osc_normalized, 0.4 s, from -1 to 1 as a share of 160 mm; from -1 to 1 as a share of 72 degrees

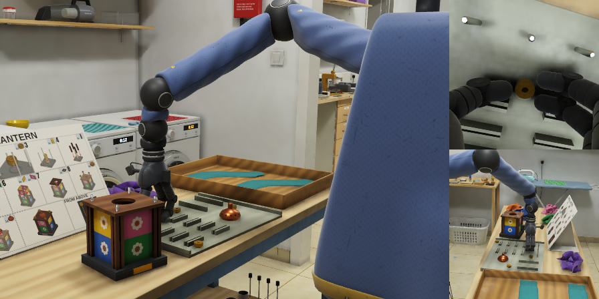R 783 -103 13, 0 -1 -100, 18 -98 1, 26, tips 0 -25 159, 15 24 160, -15 24 160. Camera -242 975 506, 58 -79 -19, -80 -59 2

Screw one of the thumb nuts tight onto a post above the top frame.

[-0.001, 0.000, -0.003, 0.000, 0.000, 0.000, 0.84, 0.000, 0.029, 0.001, 0.000, -0.040, 0.000, 0.000, -0.040, 0.000]
